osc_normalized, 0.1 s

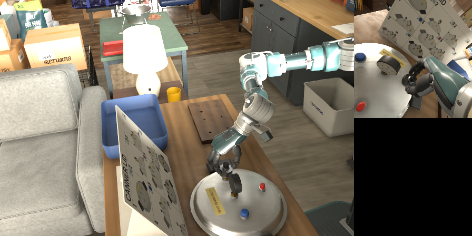R 620 -33 92, 0 0 -100, 99 -14 0, 33, tips 15 19 125, 25 67 126, 6 67 125, -10 43 56, -22 42 51. Base. Camera 988 662 829, -25 -79 -57, -94 34 -6

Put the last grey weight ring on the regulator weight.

[0.002, 0.000, 0.004, 0.000, 0.000, 0.000, 0.58, 0.001, -0.030, 0.004, 0.002, 0.019, 0.002, 0.001, 0.018, 0.002, 0.000, 0.000, 0.000, 0.000, 0.000, 0.000, 0.000, 0.000, 0.000]
